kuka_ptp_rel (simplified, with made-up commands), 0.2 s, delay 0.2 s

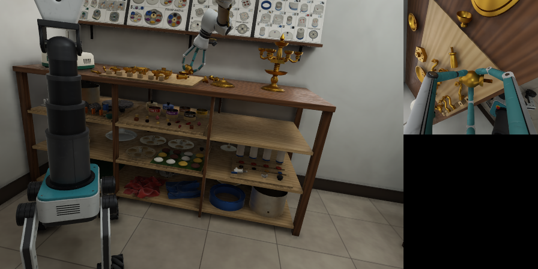R joints 87 131 -112 105 -65 43 -25, 256 -604 891, 50 13 -86, -84 34 -43, 34, tips 0 -15 197, 17 10 199, -31 18 199. Torso joints 378. Base. Camera -1129 -148 1016, 87 -36 -33, -34 -93 10

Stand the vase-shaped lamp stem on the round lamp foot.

PTP_REL {A1 1.72, A2 0.84, A3 -2.24, A4 -2.65, A5 6.75, A6 -1.65, A7 10.01}
GRIP(19.1)
SET_torso({t1 -2.8})
